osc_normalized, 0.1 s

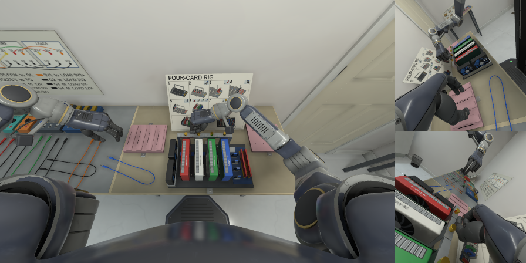R 442 15 121, 1 26 -97, 0 97 26, 0, tips 33 66 102, 20 42 63, 5 40 64, -10 37 59, -22 37 55. L 352 334 207, 0 0 -100, -18 98 0, 39, tips 15 -20 124, 23 -73 125, 7 -74 125, -10 -40 66, -21 -39 59. Base. Head 0 57. Camera 105 3 645, 54 0 -84, 0 -100 0

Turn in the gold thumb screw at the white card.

[-0.002, -0.041, -0.001, 0.000, 0.000, 0.000, 1.00, 0.000, 0.000, 0.000, 0.000, 0.000, 0.000, 0.000, 0.000, 0.000, 0.000, 0.000, 0.000, 0.000, 0.000, 0.000, 0.000, 0.000, 0.000, 0.000, 0.000, 0.000, 0.20, 0.000, 0.000, 0.000, 0.000, 0.000, 0.000, 0.000, 0.000, 0.000, 0.000, 0.000, 0.000, 0.000, 0.000, 0.000, 0.000, 0.000, 0.000, 0.000, 0.000]
